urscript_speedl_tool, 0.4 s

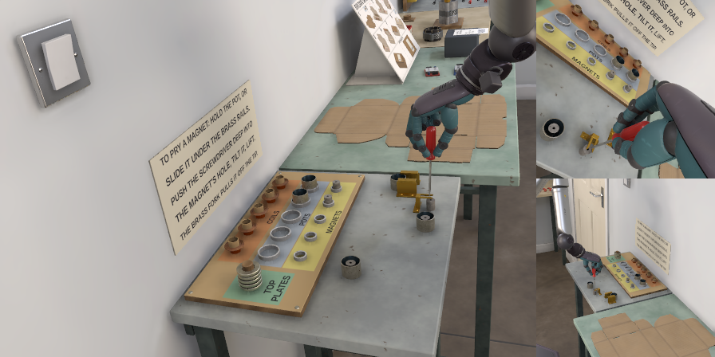R 238 437 909, -7 100 7, -93 -9 36, 6, tips 15 35 124, 23 53 125, 6 58 126, -10 44 55, -22 42 51. Base. Camera 554, -7 44 89, 99 15 0

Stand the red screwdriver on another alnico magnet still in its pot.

speedl(in_tool([0.154, 0.074, -0.035, 0.00, 0.00, 0.00]), a=5)
rq_move(255)
set_thumb([-0.002, -0.005, 0.003])
set_index([0.001, 0.003, 0.002])
set_middle([0.001, 0.005, 0.003])
set_ring([0.000, 0.000, 0.000])
set_little([0.000, 0.000, 0.000])
set_base([0.000, 0.000, 0.000])
